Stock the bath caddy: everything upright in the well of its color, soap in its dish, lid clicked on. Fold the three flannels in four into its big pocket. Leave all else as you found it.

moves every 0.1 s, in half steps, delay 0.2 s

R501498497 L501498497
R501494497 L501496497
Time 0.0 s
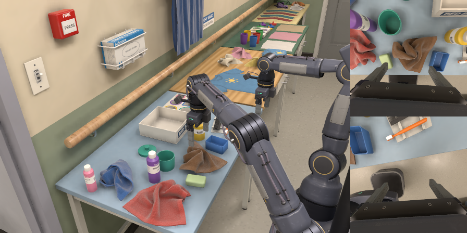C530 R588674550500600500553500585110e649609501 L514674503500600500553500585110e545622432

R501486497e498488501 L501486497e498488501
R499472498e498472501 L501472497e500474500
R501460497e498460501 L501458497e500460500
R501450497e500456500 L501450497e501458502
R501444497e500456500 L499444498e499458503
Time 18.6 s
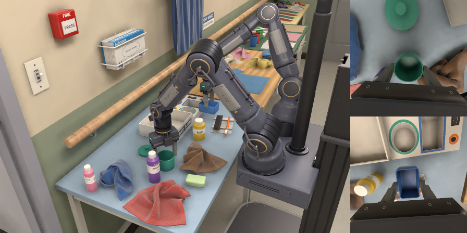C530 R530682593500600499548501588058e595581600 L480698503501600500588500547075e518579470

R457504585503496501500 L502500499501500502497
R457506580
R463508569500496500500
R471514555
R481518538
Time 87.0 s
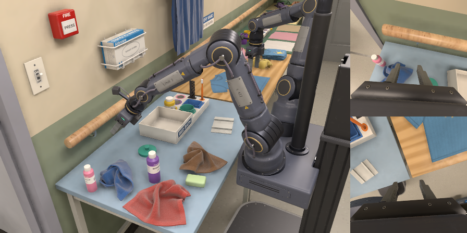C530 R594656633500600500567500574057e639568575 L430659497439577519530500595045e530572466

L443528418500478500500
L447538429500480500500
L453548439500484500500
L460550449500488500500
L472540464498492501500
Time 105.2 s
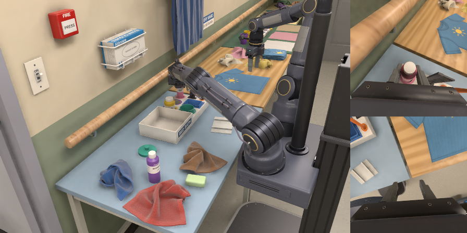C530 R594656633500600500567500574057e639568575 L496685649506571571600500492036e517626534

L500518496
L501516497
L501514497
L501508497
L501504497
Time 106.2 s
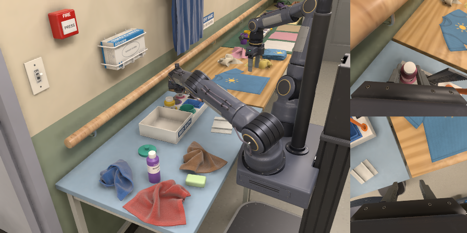C530 R594656633500600500567500574057e639568575 L497691649506571571600500492036e516630535

hold
hold
L501498497500500500516
hold
hold
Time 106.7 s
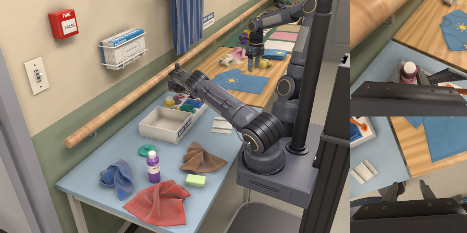C530 R594656633500600500567500574057e639568575 L497691649506571571600500492036e516630535

hold
hold
hold
hold
hold
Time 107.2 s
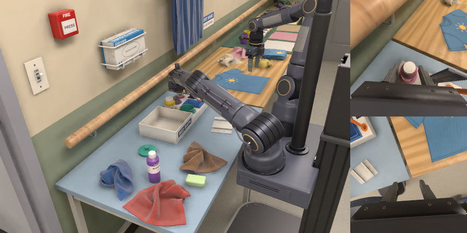C530 R594656633500600500567500574057e639568575 L497691649506571570600500492052e516630535

hold
L500492494
L499486487
L499476481
L498470475
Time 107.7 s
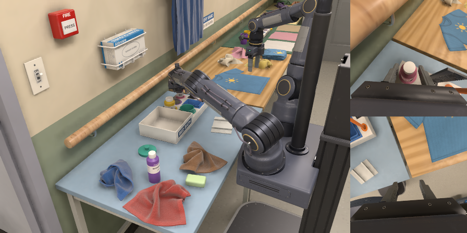C530 R594656633500600500567500574057e639568575 L496690648506571571600500492052e516628534

L499458470
L499454466
L498450464
L497452462
L496456454500496500500
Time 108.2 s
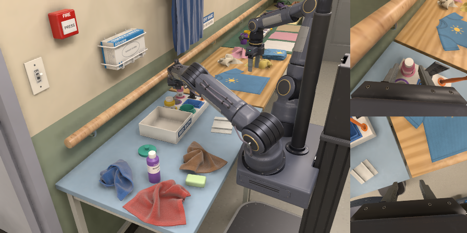C530 R594656633500600500567500574057e639568575 L496680641505571571600500492052e513616527

L496460443497492499503
L495468429496488500500
L495474418496484500505
L494480405495478498500
L493482399495476498500
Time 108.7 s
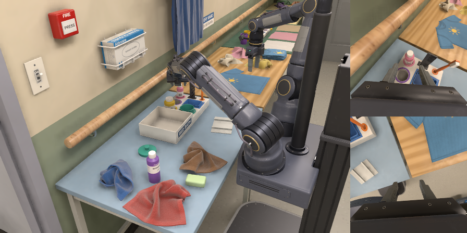C530 R594656633500600500567500574057e639568575 L495671626500572569600500500057e513600514

L494484396493476499500
L495484398493476499505
L494484396493474499500
L494484395495474498503
L493484397495476498500
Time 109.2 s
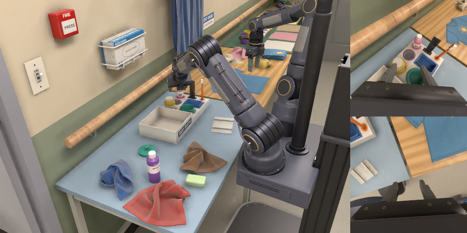C530 R594656633500600500567500574057e639568575 L493667599486576564597499523062e523582498

L492484395493474499500
L493484397493474499500
L494484396493476499504
L494486395492476497500
L493490397493474499500
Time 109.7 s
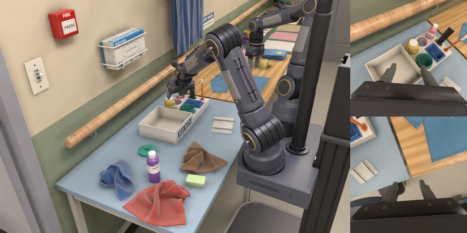C530 R594656633500600500567500574057e639568575 L491663573473579556590499544069e535571483

L488494397495474498500
L486498398497474497500
L483502395497474497500
L484506397497472499500
L481508395497472499500
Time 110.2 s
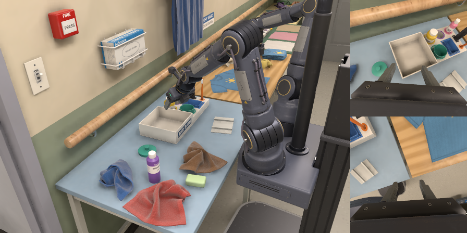C530 R594656633500600500567500574057e639568575 L488662546464581545577499564069e545566469

L482508397497472497500
L481508395497472497500
L483506395497472497500
L483508395497472497500
L482508397497474499500
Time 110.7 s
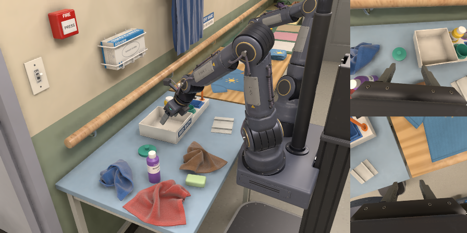C530 R594656633500600500567500574057e639568575 L483664519456583533559499581069e550567455

L481508400497474499500
L481512402497474499500
L480516409497476499500
L482522419497480499500
L481524432499484498500
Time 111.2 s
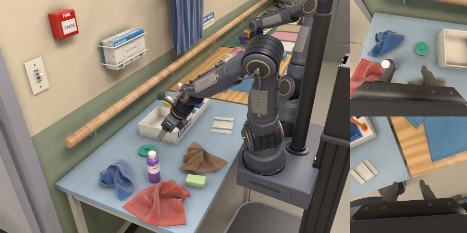C530 R594656633500600500567500574057e639568575 L478667494451584521539500592069e553571440

L482524445500488500500
L484518461500492500500
L489514474498496501500
L495506487
L500502494500498500500
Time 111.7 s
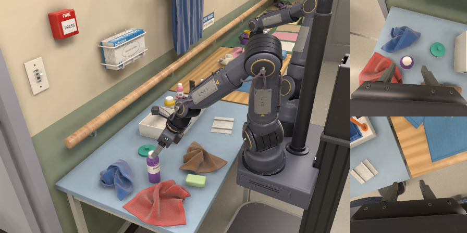C530 R594656633500600500567500574057e639568575 L473673481450585516530500595069e552569443

hold
hold
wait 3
L501500502
hold
hold
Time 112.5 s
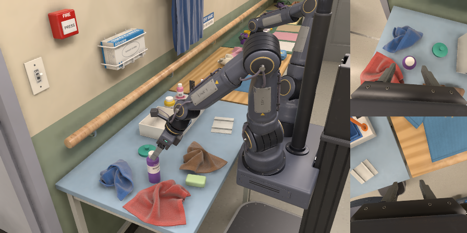C530 R594656633500600500567500574057e639568575 L473673481449585516529500596069e552569444

hold
L500504500
L498510501
L493518503
L489526505500500500497
L484534504
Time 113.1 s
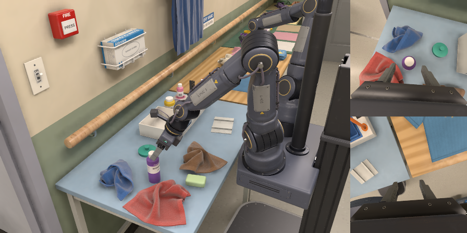C530 R594656633500600500567500574057e639568575 L473675481450585516529500596069e550568450

L484536504
L484536504
L486532503
L486528503
L488522503
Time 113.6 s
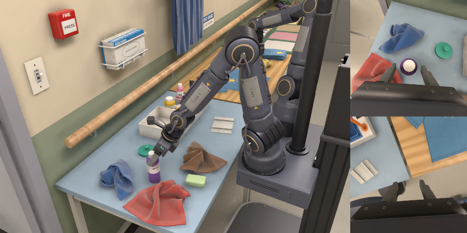C530 R594656633500600500567500574057e639568575 L469684483450585515529500596066e538569461

L493516503
L496512502
L497506499
L499504498
hold
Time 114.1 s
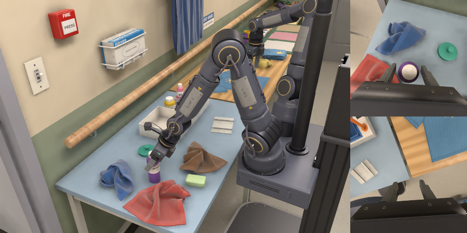C530 R594656633500600500567500574057e639568575 L466689484450585516529500596066e533571464

hold
hold
L502498499501500502494
hold
hold
hold
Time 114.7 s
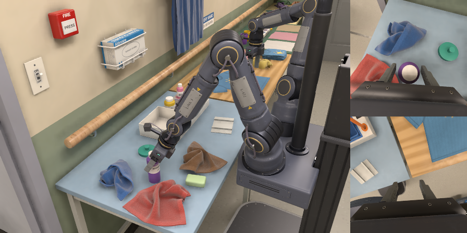C530 R594656633500600500567500574057e639568575 L466689484449585516529500596066e532571464

hold
L502498499500500500494
hold
L501498497500500500494
hold
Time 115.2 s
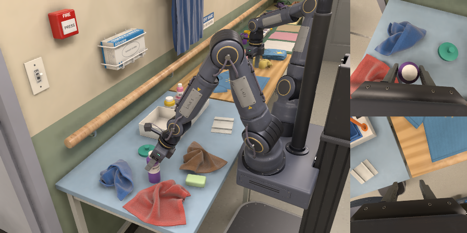C530 R594656633500600500567500574057e639568575 L466689484449585516529500596054e533571464

L500500500500500500494
L500500500
hold
hold
L502500499500500500494
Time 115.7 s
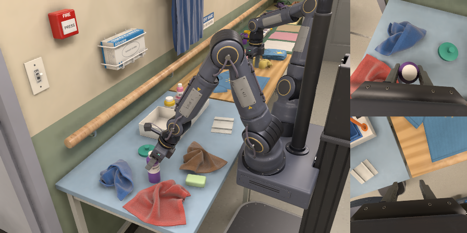C530 R594656633500600500567500574057e639568575 L466689484449585516529500596046e533571464

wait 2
L502496499
L502490499
L500482500
L502476499
L503468503
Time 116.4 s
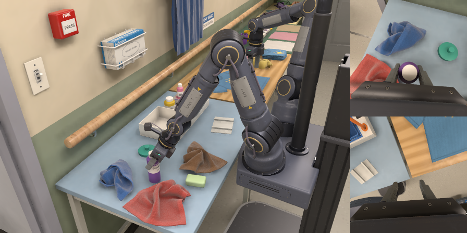C530 R594656633500600500567500574057e639568575 L466688484449585516529500596046e534571463

L503458507
L504452516500502500500
L506446521500506500500
L507444527500508500500
L507440534500508500500
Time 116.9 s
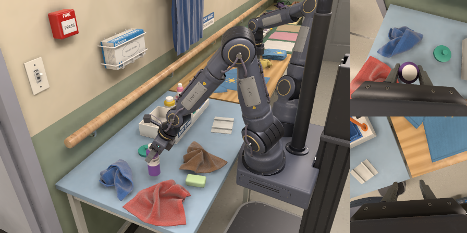C530 R594656633500600500567500574057e639568575 L467679486450585516530500595046e543568459

L508444546500510500500
L512454556500510500500
L514466570501512502500
L516476582501514502500
L517484595500518500500
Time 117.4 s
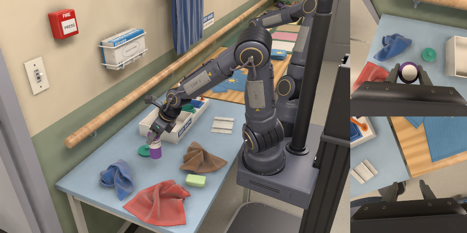C530 R594656633500600500567500574057e639568575 L469666498451585520538500592046e549567453

L519490598500518500500
L519494600500518500500e491496562
L521492599502518499500e493498561
L520492598502518499500e490500556
L520492598501518502500e487504553
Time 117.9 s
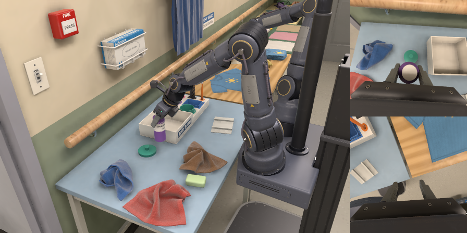C530 R594656633500600500567500574057e639568575 L473663523455585527552501586046e547566467

L520494598500518500500e487506553
L520492598500518500500
L519492600502518499500
L519492598503516501500
L519492600500518500500
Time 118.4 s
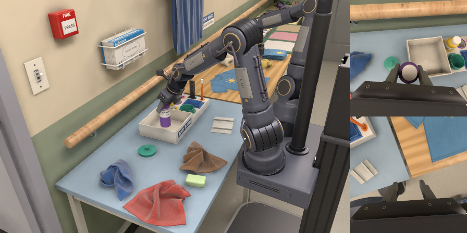C530 R594656633500600500567500574057e639568575 L478661549460585534565501576046e544568482

L521490599500518500500
L520492598502518499500
L519492598503518501500
L518492596501516502500
L519492598501516502500
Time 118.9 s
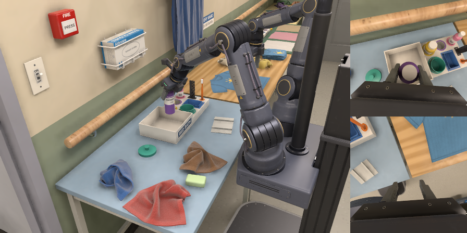C530 R594656633500600500567500574057e639568575 L483660575466585540576500565046e540572496

L516494593500516500500
L515494589502514499500
L511496584502512499500
L509496581503510501500
L507498581501508502500
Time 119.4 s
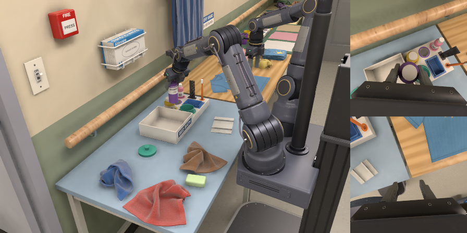C530 R594656633500600500567500574057e639568575 L487659600472585544584500554046e536581511

L506498578500508500500
L506500578500508500500
L505502571502508499500
L505508560503508501500
L504514546
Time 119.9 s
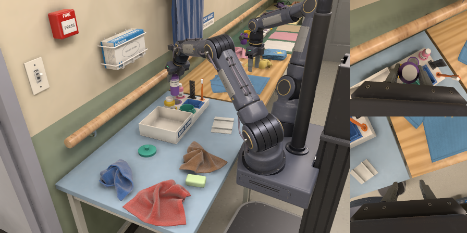C530 R594656633500600500567500574057e639568575 L488660622475585545588500548046e534594526

L501524528
L499530513500502500500
L498536505
L498538501
L500540500
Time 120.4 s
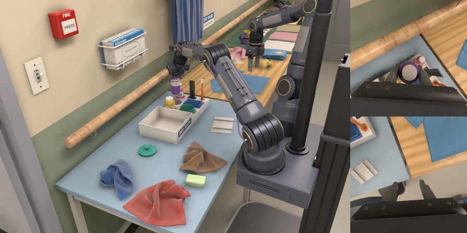C530 R594656633500600500567500574057e639568575 L489666631477585547590500544046e533603533

L497538499
L497530499
L499522498
L501512497
L501506497
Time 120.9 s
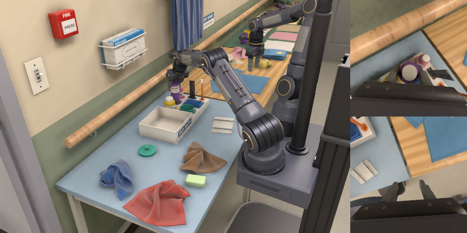C530 R594656633500600500567500574057e639568575 L488676632477585547590500544046e532606535

hold
hold
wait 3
L500494496
L500494494
hold
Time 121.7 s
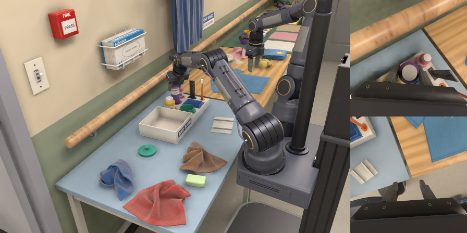C530 R594656633500600500567500574057e639568575 L488678632477585547590500544046e532607535

hold
L501498497
hold
L501498497
L501498497
L504500498
L504500500
L504502500
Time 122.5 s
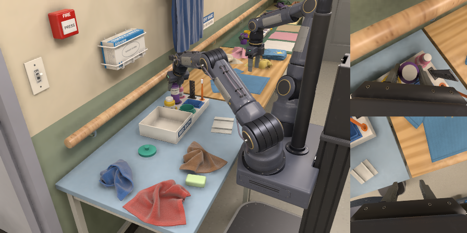C530 R594656633500600500567500574057e639568575 L488678632477585547590500544046e532607535

L502506499
L501510497
L501512497
L501516497
L501518497
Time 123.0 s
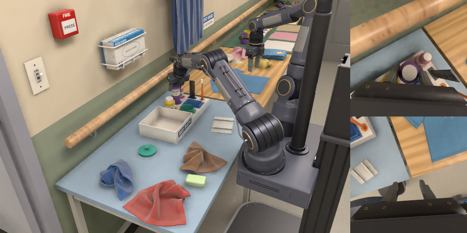C530 R594656633500600500567500574057e639568575 L489680632477585547590500544046e532608535

L500520496
L500520496
L501518497
L501514497
L501508497
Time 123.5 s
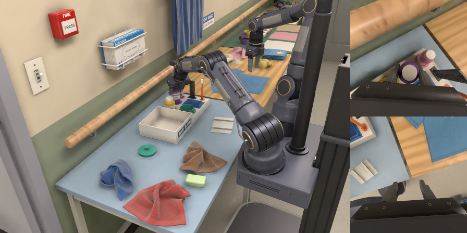C530 R594656633500600500567500574057e639568575 L489686632477585547590500544046e531610536

L501504497
hold
L501500497
hold
hold
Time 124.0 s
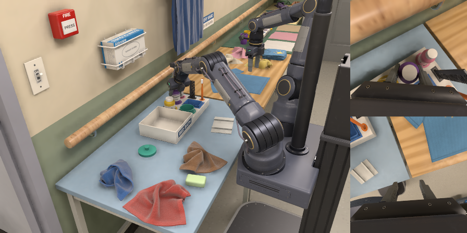C530 R594656633500600500567500574057e639568575 L489688632477585547590500544046e531610537

hold
hold
hold
L501502497500500500515
hold
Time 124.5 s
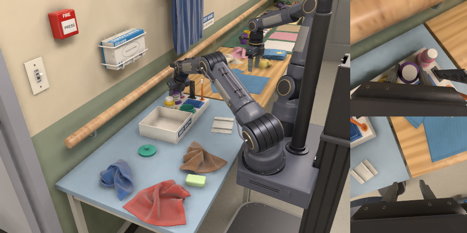C530 R594656633500600500567500574057e639568575 L489688632477585547590500544046e531610537

hold
hold
L499500498
hold
hold
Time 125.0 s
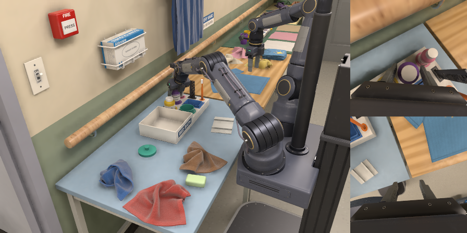C530 R594656633500600500567500574057e639568575 L489688632477585547590500544061e531611537

hold
hold
hold
L502492495
L503484492
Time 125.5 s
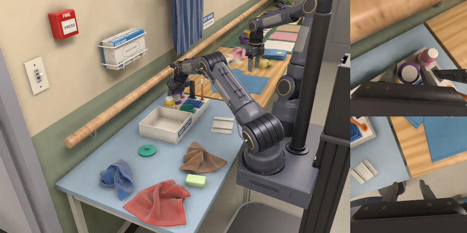C530 R594656633500600500567500574057e639568575 L489688632477585547590500544061e531611537

L505472487
L508464482
L511454478
L512450476
L513448473
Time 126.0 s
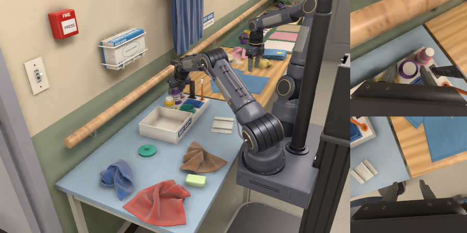C530 R594656633500600500567500574057e639568575 L490681629476585547590500544061e532604533

L513450469
L513456458499502498500
L514466445497506499504
L514480429495508498500
L515488416493510499508
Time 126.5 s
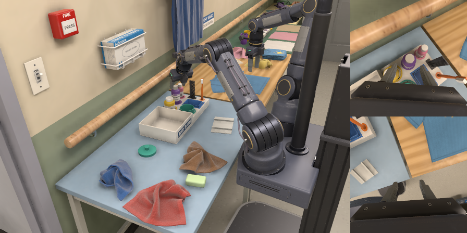C530 R594656633500600500567500574057e639568575 L493670620478585547591500543061e534592524

L515496405492512497500
L515498399492514497506
L515500394492514497500
L516500396492514497503
L516500396492514497500
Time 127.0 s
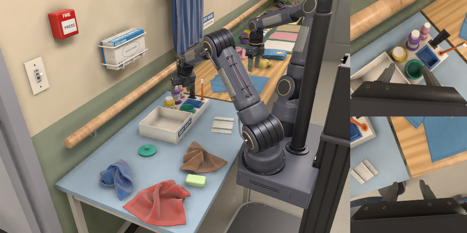C530 R594656633500600500567500574057e639568575 L497669596484589544595501533072e532580506

L516502396490514497503
L516502396490514497500
L515502394490514497503
L511506396492514497500
L512508398492514497500
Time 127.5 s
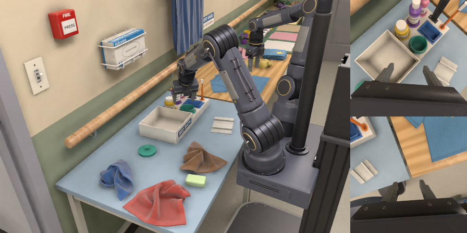C530 R594656633500600500567500574057e639568575 L501669569491592538598501520081e531573486

L510512399493514499500
L510514399492514501504
L509516399492514501500
L508516397491514499500
L508516397493514499500
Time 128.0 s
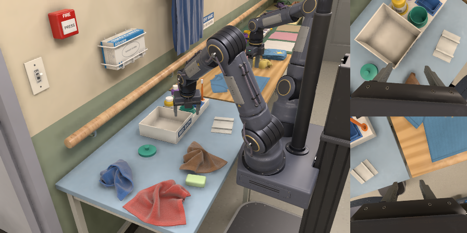C530 R594656633500600500567500574057e639568575 L504673543496594533600501507085e534570468

L510516397491514499504
L509516395492514501500
L509514399492514501500
L510516397491514499500
L510516397491514499504
